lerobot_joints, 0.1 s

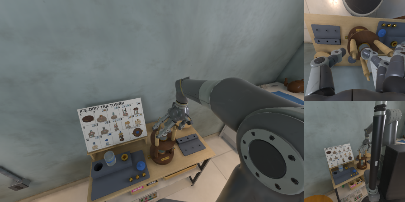R joints 6 1 15 113 -20 79 -130, 470 78 299, -2 5 -100, -43 90 5, 49, tips 0 -37 176, 30 121 160, 0 35 178, -30 123 158. Torso joints 645. Base. Camera 27 167 811, 81 9 -58, 12 -99 0
{"j1.pos": 6.1, "j2.pos": 0.9, "j3.pos": 15.1, "j4.pos": 112.9, "j5.pos": -19.6, "j6.pos": 79.4, "j7.pos": -130.3, "grip.pos": 32, "thumb_x.pos": 0.0, "thumb_y.pos": -37.0, "thumb_z.pos": 175.6, "index_x.pos": 30.3, "index_y.pos": 121.0, "index_z.pos": 160.2, "middle_x.pos": 0.0, "middle_y.pos": 34.8, "middle_z.pos": 177.7, "ring_x.pos": -30.3, "ring_y.pos": 122.9, "ring_z.pos": 158.3, "t1.pos": 644.8, "forward.pos": 0.0, "left.pos": 0.0, "turn_left.pos": 0.0}

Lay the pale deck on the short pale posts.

{"j1.pos": 6.2, "j2.pos": 0.2, "j3.pos": 15.0, "j4.pos": 111.4, "j5.pos": -20.4, "j6.pos": 81.9, "j7.pos": -131.4, "grip.pos": 32, "thumb_x.pos": 0.0, "thumb_y.pos": -37.5, "thumb_z.pos": 175.4, "index_x.pos": 30.3, "index_y.pos": 125.0, "index_z.pos": 156.4, "middle_x.pos": 0.0, "middle_y.pos": 34.5, "middle_z.pos": 177.6, "ring_x.pos": -30.3, "ring_y.pos": 123.9, "ring_z.pos": 157.3, "t1.pos": 644.9, "forward.pos": -0.1, "left.pos": 0.0, "turn_left.pos": 0.0}
